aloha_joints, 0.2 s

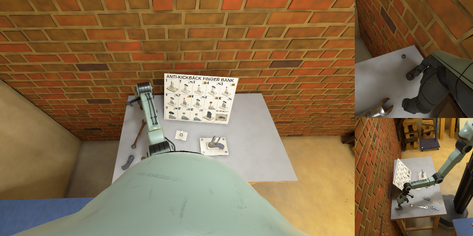R joints -20 28 73 5 -73 -10, 676 257 899, -14 -8 -99, 85 50 -16, 46, tips 20 11 147, 20 101 148, 8 53 90, -13 48 79. Torso joints 743. Base. Camera 99 4 1709, 53 3 -85, 5 -100 0
[-0.355, 0.490, 1.272, 0.087, -1.280, -0.178, 0.40, 0.020, 0.011, 0.147, 0.020, 0.101, 0.148, 0.008, 0.053, 0.090, -0.013, 0.048, 0.079, 0.743, 0.000, 0.000, 0.000]

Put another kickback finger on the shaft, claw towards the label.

[-0.358, 0.490, 1.242, 0.087, -1.249, -0.177, 0.40, 0.020, 0.012, 0.147, 0.020, 0.101, 0.148, 0.008, 0.053, 0.089, -0.013, 0.048, 0.079, 0.743, 0.000, 0.000, 0.000]
